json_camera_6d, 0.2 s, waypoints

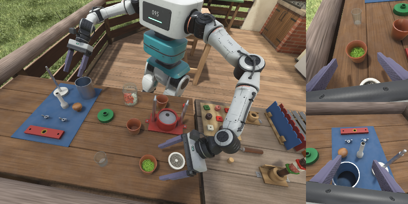R -443 -165 771, -33 94 8, -91 -34 24, 87. L 39 239 564, -75 45 49, 0 -74 67, 113. Base. Camera 670, 6 -67 -74
{"right": {"position": [-0.443, -0.165, 0.771], "rotation": [-0.251, -0.005, -0.968, -0.909, -0.344, 0.238], "gripper": 0.087}, "left": {"position": [0.039, 0.239, 0.564], "rotation": [-0.666, -0.496, -0.557, -0.005, -0.744, 0.668], "gripper": 0.113}, "base": [0.000, 0.000, 0.000]}

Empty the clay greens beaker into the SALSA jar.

{"right": {"position": [-0.443, -0.165, 0.771], "rotation": [-0.250, -0.005, -0.968, -0.909, -0.344, 0.237], "gripper": 0.087}, "left": {"position": [0.038, 0.239, 0.564], "rotation": [-0.666, -0.496, -0.557, -0.005, -0.744, 0.668], "gripper": 0.113}, "base": [0.000, 0.000, 0.000]}
